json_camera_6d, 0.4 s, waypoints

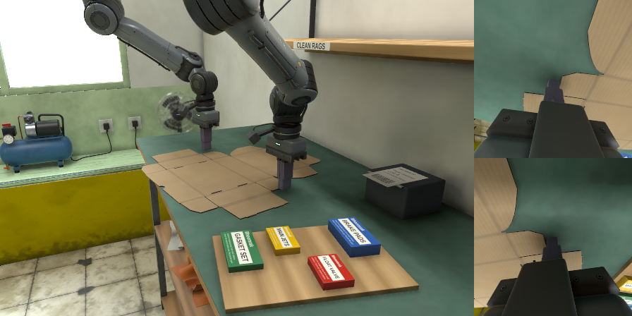R 119 64 906, 1 94 33, 55 27 -79, 0. L -102 -41 1220, 1 95 32, 56 26 -79, 0. Base. Camera 378, -1 -95 -32
{"right": {"position": [0.119, 0.064, 0.906], "rotation": [0.832, -0.190, 0.522, 0.555, 0.267, -0.788], "gripper": 0.000}, "left": {"position": [-0.102, -0.041, 1.220], "rotation": [0.830, -0.187, 0.525, 0.557, 0.263, -0.788], "gripper": 0.000}, "base": [0.000, 0.000, 0.000]}

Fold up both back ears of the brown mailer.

{"right": {"position": [0.120, 0.075, 0.910], "rotation": [0.832, -0.193, 0.520, 0.555, 0.267, -0.788], "gripper": 0.000}, "left": {"position": [-0.102, -0.030, 1.224], "rotation": [0.830, -0.190, 0.524, 0.557, 0.262, -0.788], "gripper": 0.000}, "base": [0.000, 0.000, 0.000]}
